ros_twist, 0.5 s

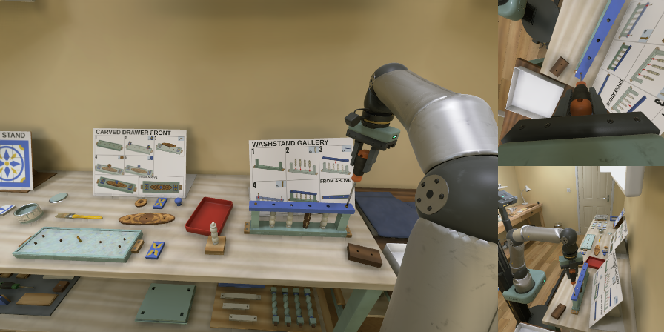R 533 -149 287, 0 0 -100, 85 52 0, 31. Camera 23 153 583, 86 3 -52, 4 -100 0

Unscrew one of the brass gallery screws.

twist: {linear: {x: 0.002, y: 0.002, z: 0.006}, angular: {x: 0.01, y: 0.00, z: -1.96}}
gripper: {position: 0.022}
